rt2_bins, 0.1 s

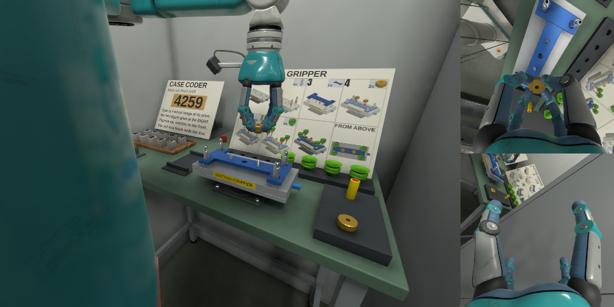R 420 -252 300, 39 91 -16, 91 -36 20, 126, tips 0 -73 123, 72 0 123, 0 72 123, -72 0 123. L 358 360 160, -1 0 -100, -13 99 0, 20, tips 0 17 122, 17 0 123, 0 -17 123, -17 0 123. Base. Head 59 23. Camera 124 79 253, 47 79 -40, 86 -52 0

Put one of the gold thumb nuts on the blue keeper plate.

0 128 128 128 128 128 128 0 128 128 128 128 128 128 128 128 128 128 128 128 121 138 119 128 128 136 243 128 128 128 128 128 128 128 128 128 128 128 128 128 128 128 128 128
